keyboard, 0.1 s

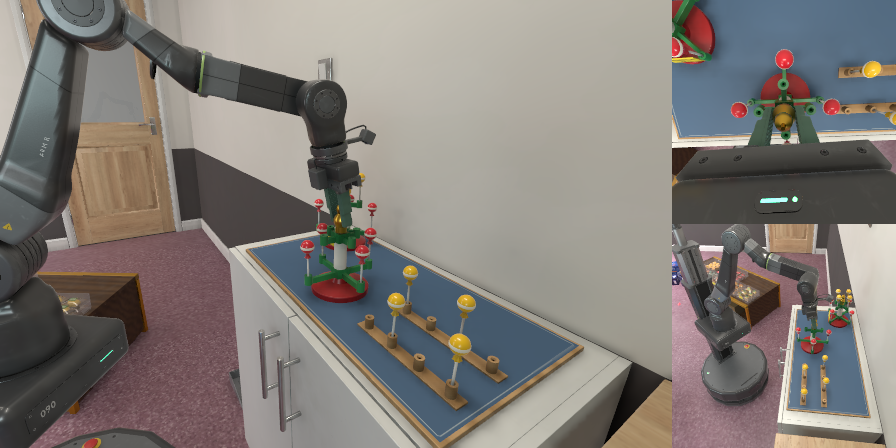R 13 209 666, 18 98 12, 56 0 -83, 29. Base. Camera 378, 1 32 95, 100 -2 0

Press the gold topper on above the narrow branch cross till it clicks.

> f4 x29
